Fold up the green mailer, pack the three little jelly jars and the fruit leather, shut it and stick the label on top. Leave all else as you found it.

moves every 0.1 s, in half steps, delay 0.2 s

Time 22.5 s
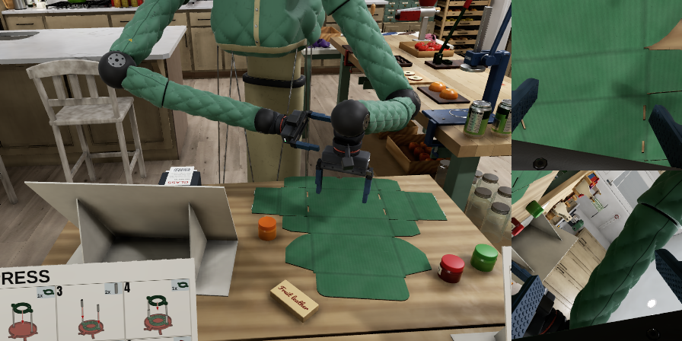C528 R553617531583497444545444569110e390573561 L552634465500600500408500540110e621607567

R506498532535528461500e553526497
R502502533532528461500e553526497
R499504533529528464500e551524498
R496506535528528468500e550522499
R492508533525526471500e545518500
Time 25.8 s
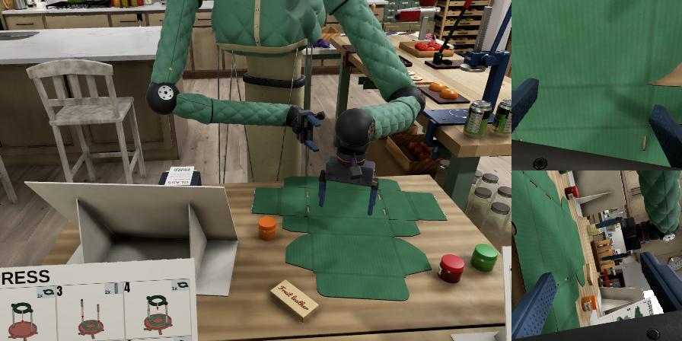C528 R549638554529500404500400500064e416603580 L553638449498599490405501530110e620604560

R498600504 L509530373474478507500
R498568504 L508532381476478505500
R500534503 L505542403479482503500
L502552429484488503500
L500550460490494501500
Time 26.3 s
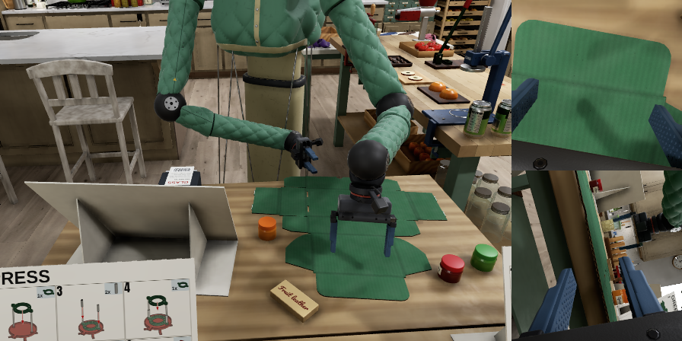C528 R549661554529500404500400500043e418614593 L556647418497595470401500512110e607606551

L500540484
L499520498
L498506501
hold
hold
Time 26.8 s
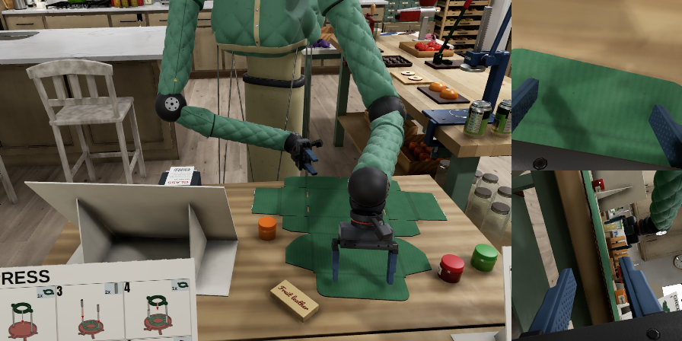C528 R549661554529500404500400500043e418614594 L556657413497594466400500509110e603607549

hold
R498498501
L498494504
R497500500 L498492504
L498492504
R498498501
hold
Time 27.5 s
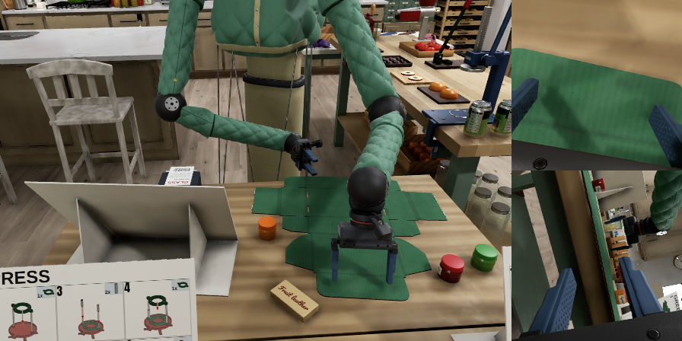C528 R549661554529500404500400500043e418614593 L555656413497594466400500509110e603607549

hold
L500498503
L500504500
L500512500
L499516498
L500518500
L498514501
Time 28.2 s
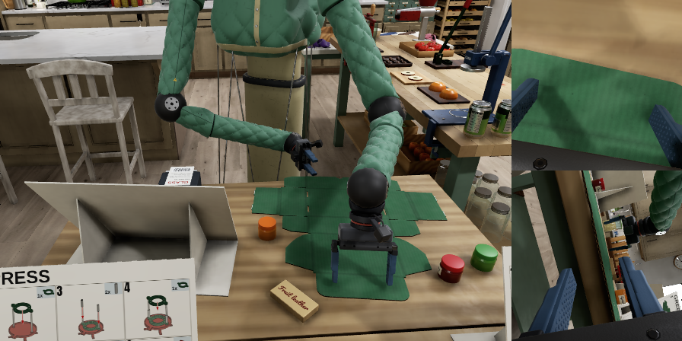C528 R549661554529500404500400500043e418614593 L555658412497594466400500509110e602608549

L499512508
L501510523
L503510537
L507514547
L505516549
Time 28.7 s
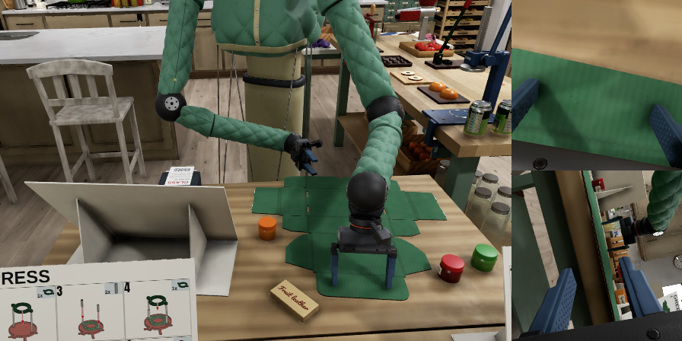C528 R549661554529500404500400500043e418614593 L555659414497594465400500509110e603609552

L503518543503500500500
L502518533
L501518523
hold
hold
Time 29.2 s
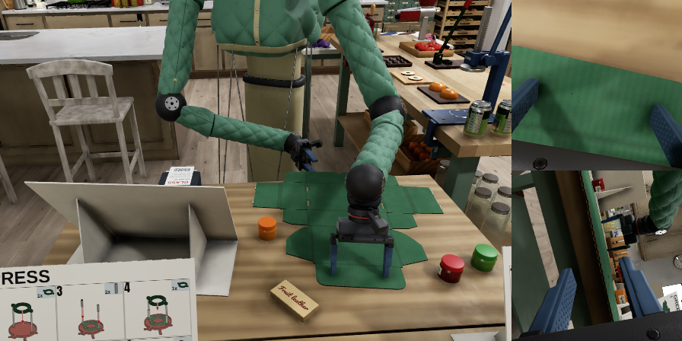C528 R549661554529500404500400500043e418614593 L556659422497593464400500509110e607610558

hold
R506496489
R515496474
R521494460e523490477 L501518510
R522496455e523488475
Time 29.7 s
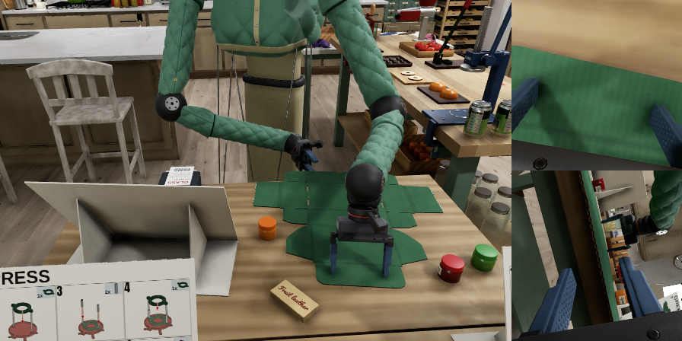C528 R550661552529500404500400500043e418614593 L556660422497593464400500509110e607610558

R516496454e520490477
R511498464502500499460e514492485
R507496478502500499460
R501496492500500500460
R500498500500500500473
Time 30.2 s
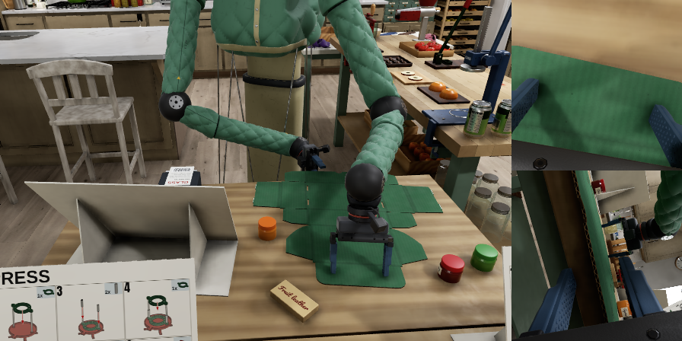C528 R554661541528500404499400500027e423611588 L556660422497593464400500509110e607610558

R498498501
hold
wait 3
L501508510
R498498501503500500500 L501496510
R500492500513500499500 L499476511
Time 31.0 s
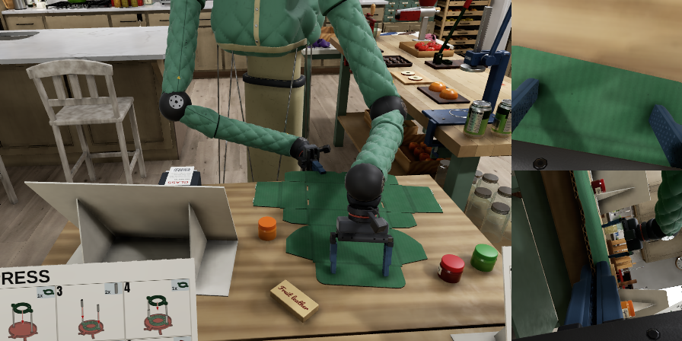C528 R554661541528500404500400500002e423611588 L556660422497593464400500509110e607610558

R499486498527500498500 L502454514502498506495
R497476497546500495500e468486491 L506442534503498519500
R496468495559500494500e464480483 L513448563505498536480
R496464490571500494500e465476478 L523454591508498552500
R499466487576500492500e471472472 L535458607510496563482
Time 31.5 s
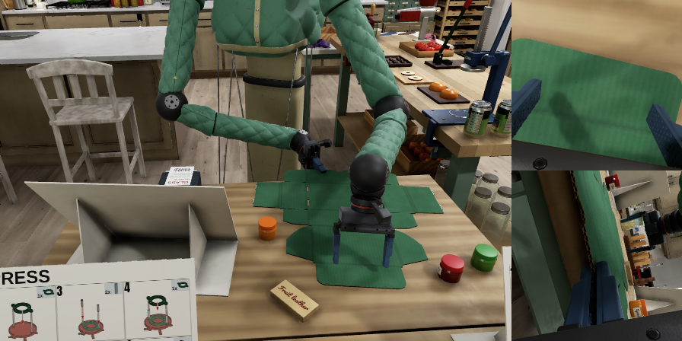C528 R554658540529522407498403477002e417609587 L558652427489594467401491508095e613610564

R497470481576500492500e477466462 L547462615512492569500
R497474479576500492500e485460455 L554462614515488569482
R495478473577500494500e489456451 L556464613518486566500e495530619
R496480471577500494500e498456452 L556462610520484565493
R495484470576500492500e503458452 L554466614520480565500
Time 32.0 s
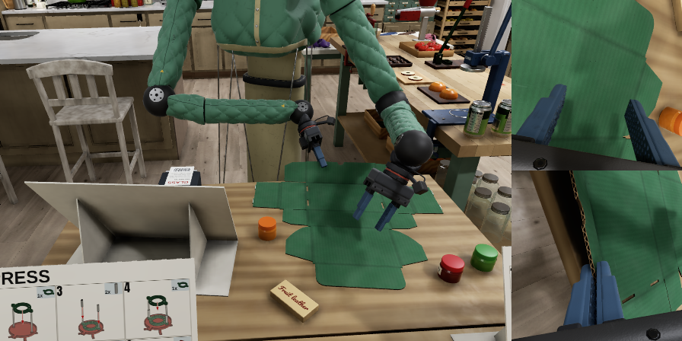C528 R554650535532572438492436423003e411600578 L568641454442577473420440498051e619616595

R494490468576502492500 L552466614518476564500
R495496467576502492500 L543470619518474564500
R495500464577500494500 L533472623520472565500
R495508464574500494500 L518474625520470562500
R495514467574502494500 L509478623517468559500e390520630
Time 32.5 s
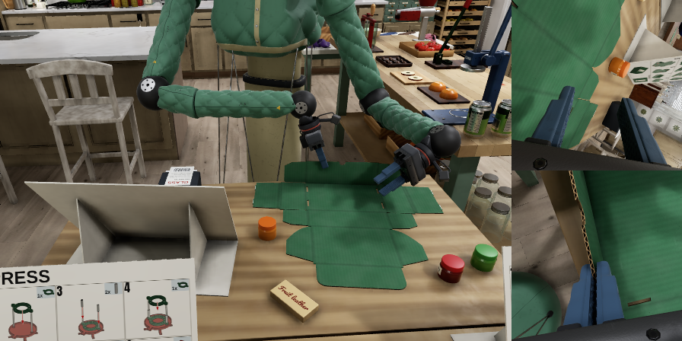C528 R553646527538592495491498400003e413592568 L582633483414540468467409474044e608623629

R495518470573502495500 L496488615513468552500
R495520473570502495500 L488502598511472543500
R496520477560500496500 L488520569508480530500
R498516486543500497500 L493532535504490517500
R496500495521500500500 L496528514
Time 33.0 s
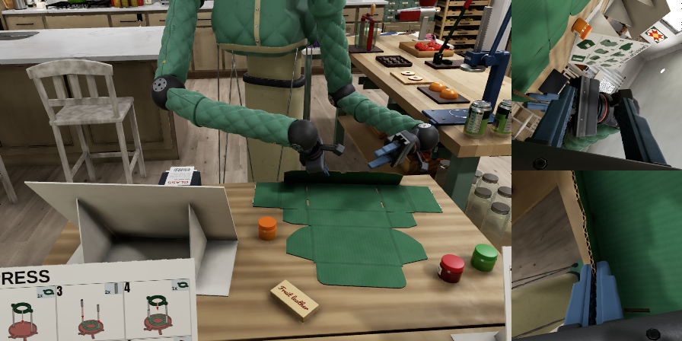C528 R552649518543574551493559420002e430593566 L583630511415507448518410460044e582625659

R493480504506498500500 L497518505500500503500
R482450513493494501500
R473428518489490502500
R465416517487488501500e453470480
R457414514487482498500
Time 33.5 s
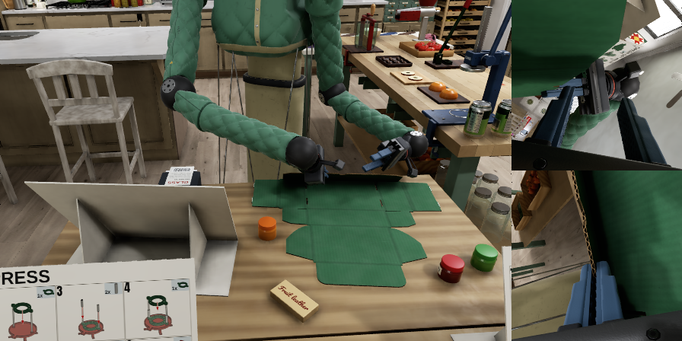C528 R550644518542569559495567426003e428592565 L582636513416502446524412460043e579626660

R447414506489478496500
R442418500489474496500
R437422494490470495500
R432424493490468495500
R429428488492466494500
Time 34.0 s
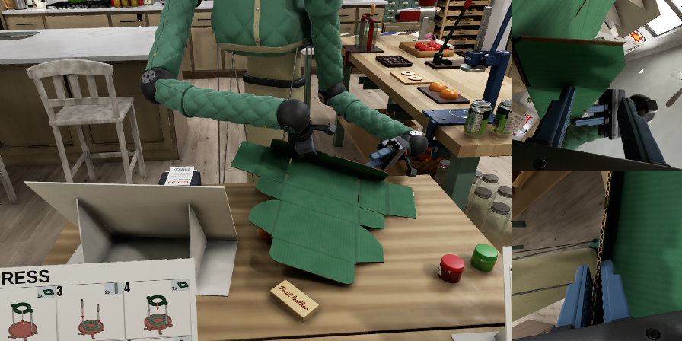C528 R537624519533577555505557418012e414582559 L582635513416502446524412459043e579626659

R426432485493466495500
R425436481495464494500e459428465
R425440478495464494500e453410458
R431446478495468494500e457412463
R444456485496472495500e468420469
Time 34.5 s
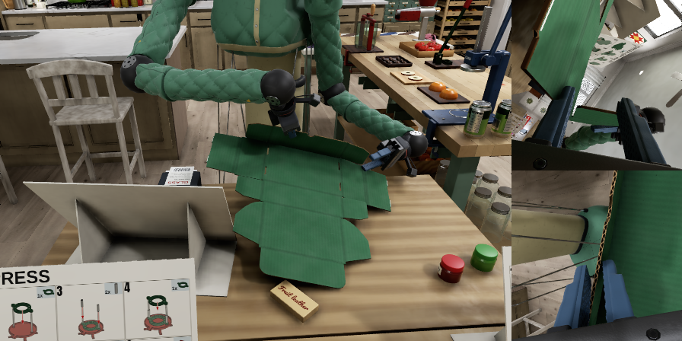C528 R519607514520581555529548417012e401565552 L582636513416503446524412459044e579626660

R455464488497480497500e477436477
R472476492499488498500
R485486498500494500500
hold
hold
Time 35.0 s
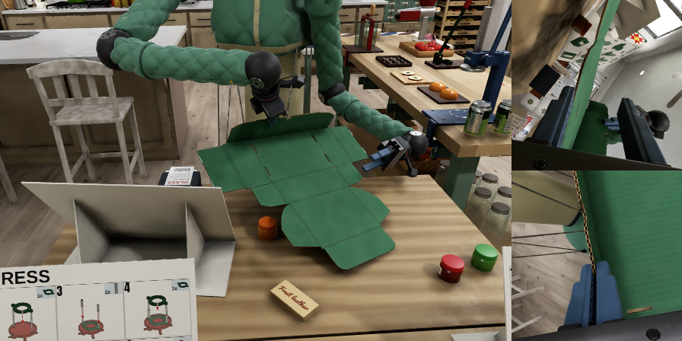C528 R508598510512583555545544423002e394552548 L582636513416503446523412460044e579626660

R500498503500500500500
L497498503500500500506
R498498504 L490502501497502500500
L479506497493502501517
L465510491490506501500
L451512484487510503500
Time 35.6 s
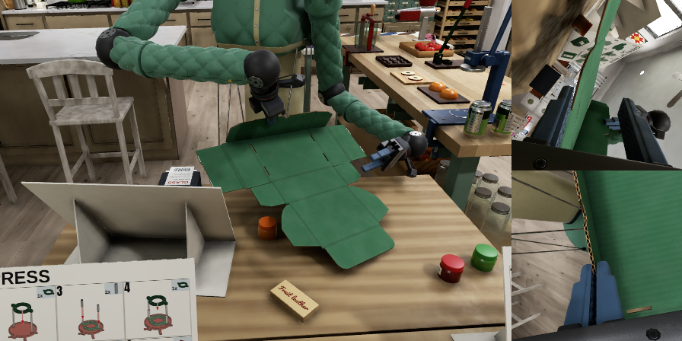C528 R507598510512583555546544423002e394553548 L581636513416502446523411460059e578626659

L442506473487518506500
L437502467488528511500
L437494462489534512500e516520409
L442494463491534511500
L448490468492530509500
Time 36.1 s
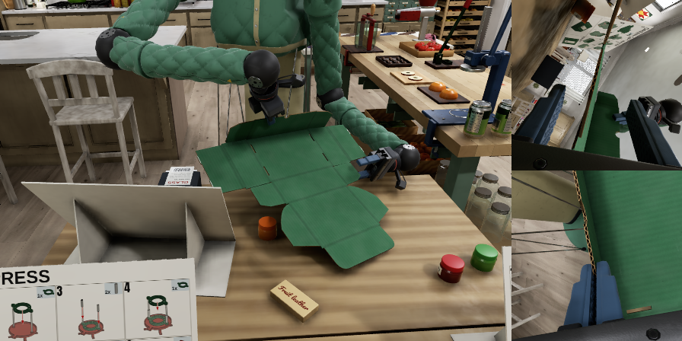C528 R507598510512583555546544423002e394553548 L567639506409491460523409466061e577630645

L458490476494524508460
L474492488497514505460
L489494496498506501460
L496496501500502500462
hold
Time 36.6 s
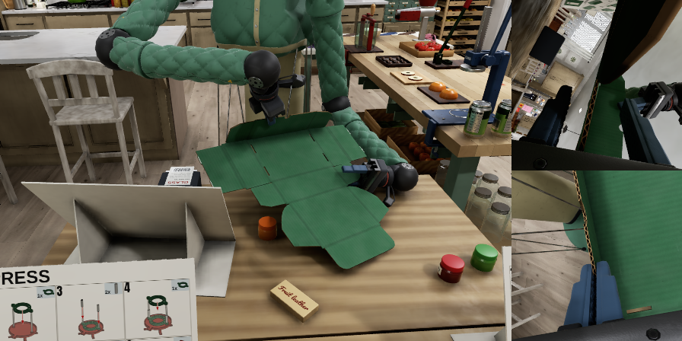C528 R507598510512583555546544423002e394553548 L557638500403483480523409466027e580632633

hold
L498498501
hold
hold
hold
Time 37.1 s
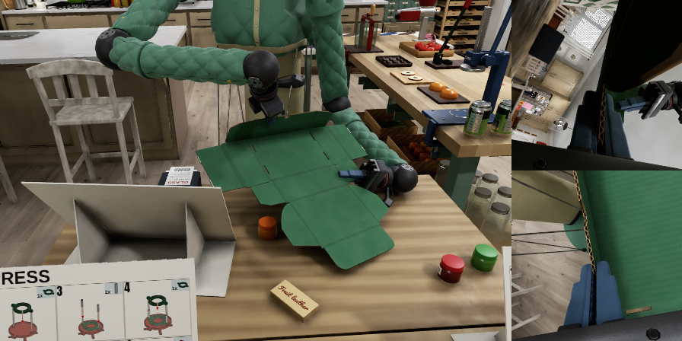C528 R507598510512583555545545423002e394553548 L557638499403482481523409467003e579632632

R500506506496498498500 L506496500492504494500
R501516507492498497500 L512496495483506486500
R497530508488498495500 L518496493470510478500
R495538510483496493500 L519498491459512472500
R496544511482498492500 L518502490452510470500
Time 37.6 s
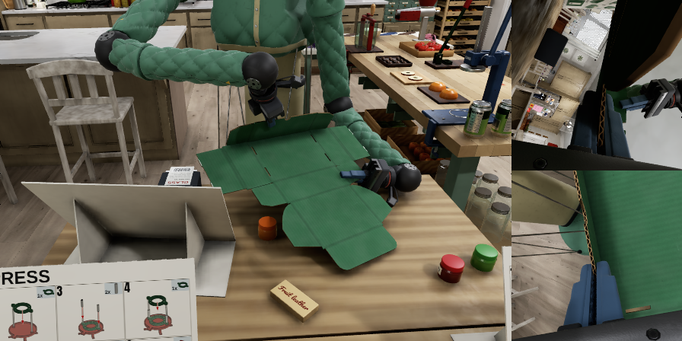C528 R507602511515585551546539421003e392555550 L559638498402488484515404477003e583632629

R499546514481500493500 L515504493446510468500
R506546516483502493500 L518504493444512466500
R517544520483506493500e491528521 L522506492444514466500
R531548523482512492500e497532521 L529508488443518468500
R544546526481516493500 L535508488444522469500
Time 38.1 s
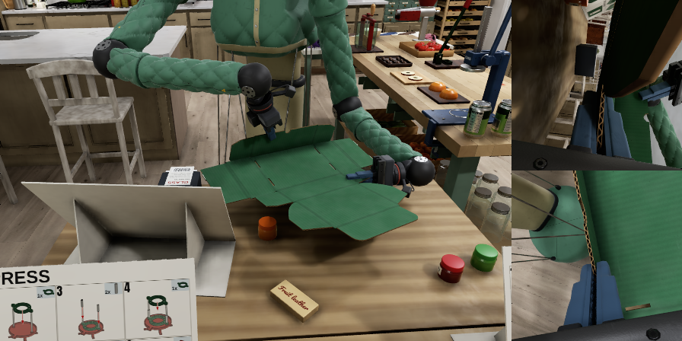C528 R509615514524590536546523414002e387563557 L564639495401509491489403521003e591630623

R555546526482518495500 L541508486442524471500e574476457
R561546527482520495500 L542510484442524473500e589468462
R568548526482520495500 L545512485441524475500e578468464
R566548524482520495500 L542514487439524476500e551478467
R561548521480518496500 L537514491441522477500
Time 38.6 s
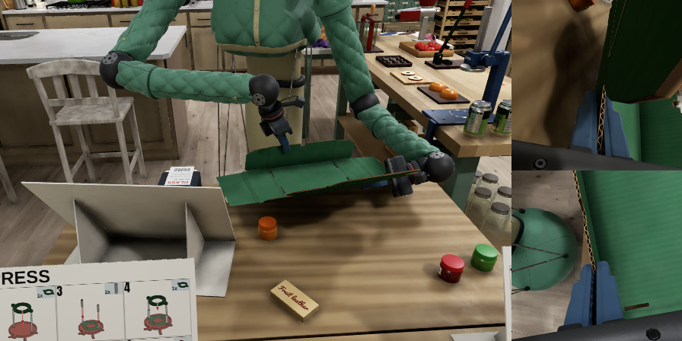C528 R524628520535593516530505405002e389574563 L574642490404528499479430568003e607624616

R553548518480516496500 L530516495440518480500
R543548516482512497500 L523518502439514482500
R530546513482508497500 L514522509442510485500
R518538511483504499500 L506518513450506488500
R508528509487500501500 L499514511462502490500
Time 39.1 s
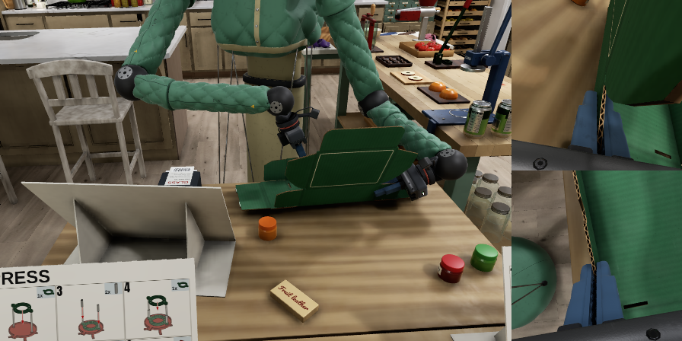C528 R537641524539592496516489402002e396585569 L582647489408540495484477596003e611623617

R502514506493500501500 L497508508478500493500
hold
hold
hold
hold
